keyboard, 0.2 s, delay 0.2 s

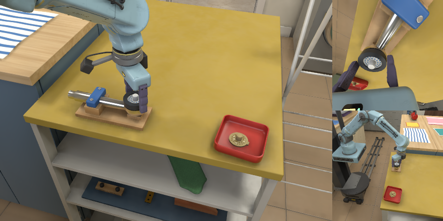R -79 447 568, 0 100 -1, -49 1 87, 69. Base. Camera 515, 1 67 74, 100 -2 0

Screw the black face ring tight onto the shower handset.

> a5 s13 q24
